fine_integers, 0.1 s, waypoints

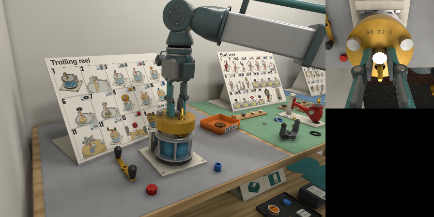R 538 -559 149, 0 0 -100, -100 -3 0, 21. Base. Camera 846 -104 336, -48 -82 -32, -87 50 3
53771,-55876,14880,-22515,21886,38,2086,0,0,0

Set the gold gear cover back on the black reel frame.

53773,-55879,14371,-22517,21888,20,1166,-21,-1,-2
